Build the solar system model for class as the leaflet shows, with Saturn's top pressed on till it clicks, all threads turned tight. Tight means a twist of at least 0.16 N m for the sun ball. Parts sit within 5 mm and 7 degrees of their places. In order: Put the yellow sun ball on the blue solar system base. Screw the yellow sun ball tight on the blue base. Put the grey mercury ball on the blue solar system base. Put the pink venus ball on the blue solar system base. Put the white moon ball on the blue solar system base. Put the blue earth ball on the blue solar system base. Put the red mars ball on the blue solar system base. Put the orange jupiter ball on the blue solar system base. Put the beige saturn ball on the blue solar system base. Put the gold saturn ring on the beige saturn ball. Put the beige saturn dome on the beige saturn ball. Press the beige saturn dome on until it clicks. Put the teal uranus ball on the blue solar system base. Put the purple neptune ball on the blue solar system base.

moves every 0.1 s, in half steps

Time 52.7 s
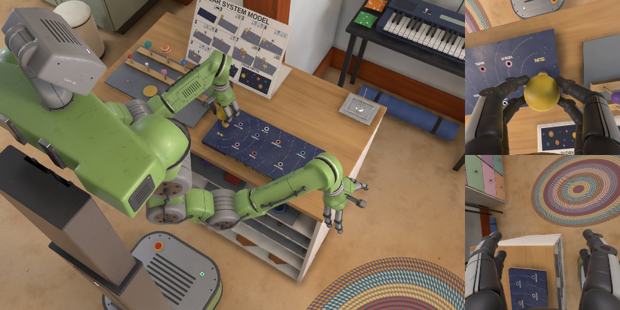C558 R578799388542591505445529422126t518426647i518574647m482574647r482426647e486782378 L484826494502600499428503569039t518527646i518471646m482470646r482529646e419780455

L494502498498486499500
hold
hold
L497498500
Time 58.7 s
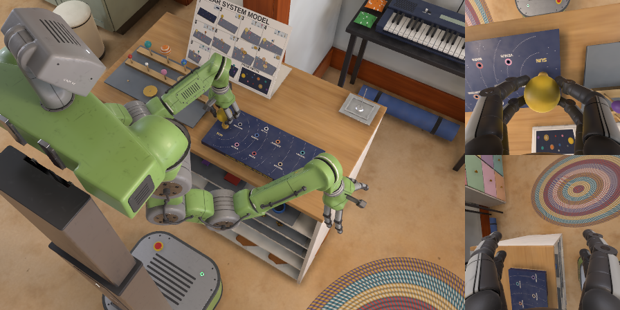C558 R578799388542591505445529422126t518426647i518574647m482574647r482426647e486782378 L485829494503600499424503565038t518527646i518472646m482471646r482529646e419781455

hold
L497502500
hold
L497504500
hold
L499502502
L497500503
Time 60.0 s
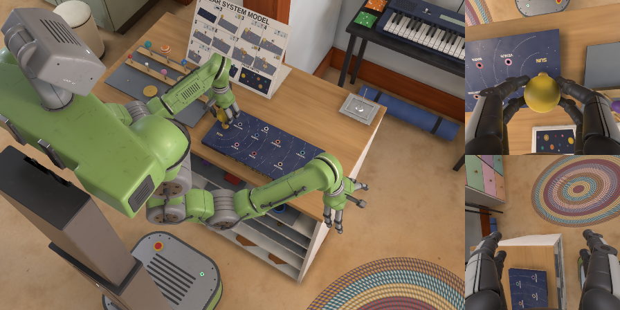C558 R578799388542591505445529422126t518426647i518574647m482574647r482426647e487782378 L485829494503600499424503565038t518527646i518472646m482471646r482529646e419781455

hold
L498502499
hold
L498504499
hold
L498502499i501514496m501517495r501484496
L500500497
L498500499
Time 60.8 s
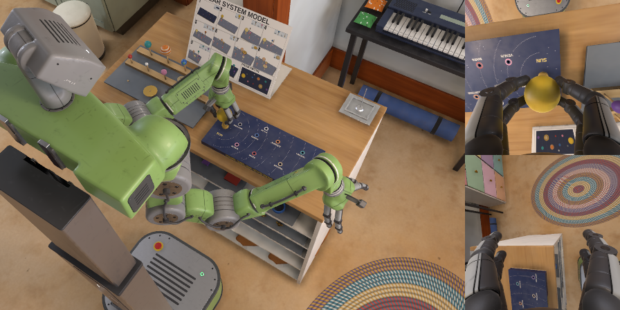C558 R578799388542591505445529422126t518426647i518574647m482574647r482426647e487782378 L485829494502600499424503565038t518527646i518473645m482471646r482529646e419781455

hold
L497502497
hold
L498504499
L498502496
L498500496
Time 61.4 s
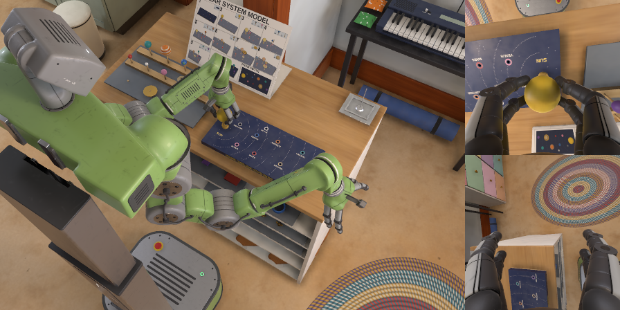C558 R578799388542591505445529422126t518426647i518574647m482574647r482426647e487782378 L485829494502600499424503565038t518527646i518473645m482471645r482529646e419781455

L497500497
L497502497
hold
L497504497
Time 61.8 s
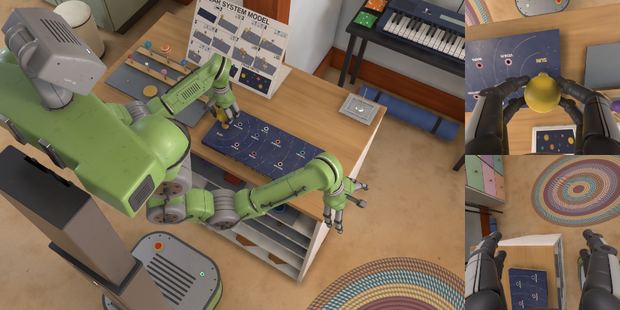C558 R578799388542591505445529422126t518426647i518574647m482574647r482426647e487782378 L485829494502600499424503565038t518527646i518473645m482471645r482529646e419781455

hold
L497502495
L495500496
hold
L497502497
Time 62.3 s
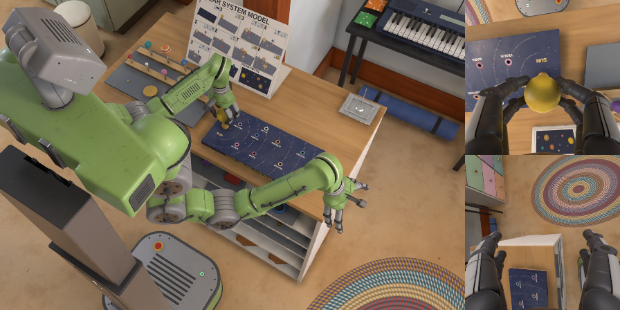C558 R578799389541591504445529422126t518426647i518574647m482574647r482426647e487782378 L485829494502600499424503565038t518527646i518473645m482471645r482529646e419781454

L497504497
hold
L495504496
L494502495
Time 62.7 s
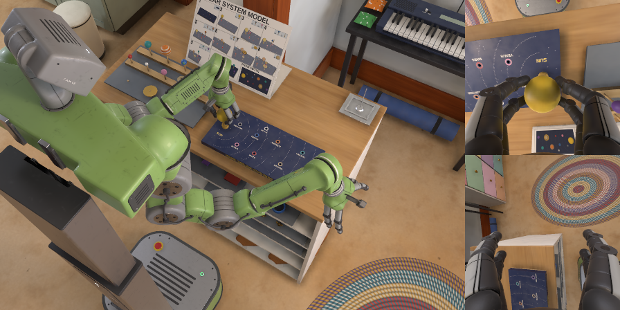C558 R578799388542591505445529422126t518426647i518574647m482574647r482426647e486782378 L485829494503600499424503565038t518527646i518473645m482471645r482529646e419781455

L492502494
L492500494
L491498495
L493500496
